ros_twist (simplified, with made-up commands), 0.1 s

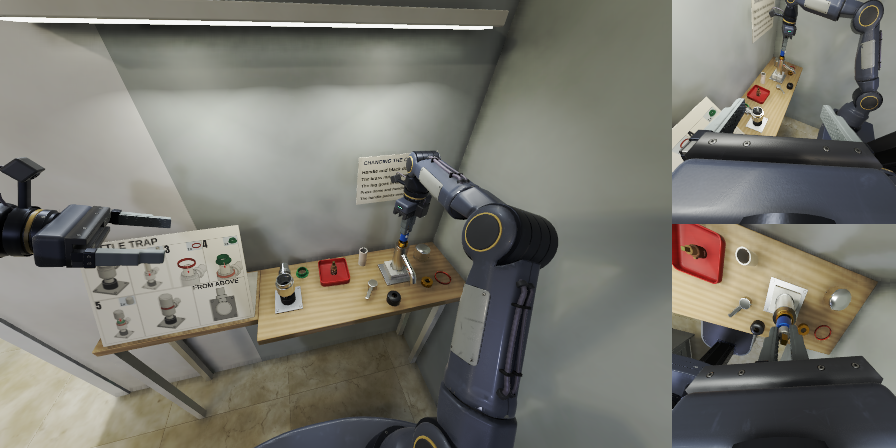R 573 -339 218, 0 1 -100, 43 -90 -1, 15. L 398 236 425, 24 -87 -43, -94 -32 12, 110. Base. Camera 58 -15 684, 77 -14 -62, -17 -98 0

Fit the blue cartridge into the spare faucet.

right_twist: {linear: {x: -0.012, y: -0.007, z: -0.021}, angular: {x: -0.10, y: -0.06, z: 0.00}}
right_gripper: {position: 0.000}
left_twist: {linear: {x: 0.000, y: 0.000, z: 0.000}, angular: {x: 0.00, y: 0.00, z: 0.00}}
left_gripper: {position: 0.110}
cmd_vel: {linear: {x: 0.000, y: 0.000}, angular: {z: 0.00}}
